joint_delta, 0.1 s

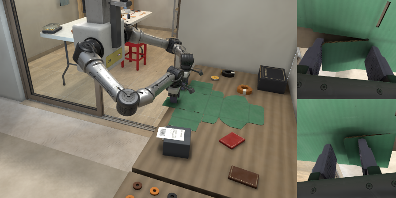R joints 64 28 -70 103 74 -89 69, 499 -52 27, 0 24 -97, 0 -97 -24, 41. L joints 68 37 -75 106 75 -94 66, 498 144 21, 0 -4 -100, 0 -100 4, 72. Torso joints 241. Base. Camera 801 -1311 739, -30 82 -49, 93 36 3

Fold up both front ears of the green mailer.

R495500499500499508498499 L516490512507516484514492 B500500500
